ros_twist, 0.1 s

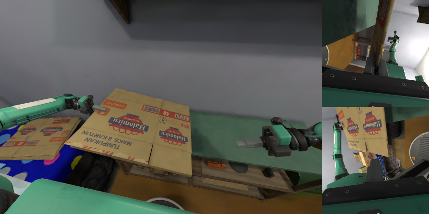R 381 -242 1081, 0 87 -50, -1 -50 -87, 0. L 513 405 1023, 0 -98 -18, 0 -18 98, 6. Base. Camera 136 14 1451, 73 12 -68, 17 -99 0

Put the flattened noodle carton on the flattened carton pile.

right_twist: {linear: {x: -0.002, y: 0.003, z: 0.001}, angular: {x: 0.00, y: 0.00, z: 0.00}}
right_gripper: {position: 0.000}
left_twist: {linear: {x: -0.075, y: 0.068, z: 0.065}, angular: {x: 0.00, y: 0.00, z: 0.00}}
left_gripper: {position: 0.000}
cmd_vel: {linear: {x: 0.000, y: 0.000}, angular: {z: 0.00}}
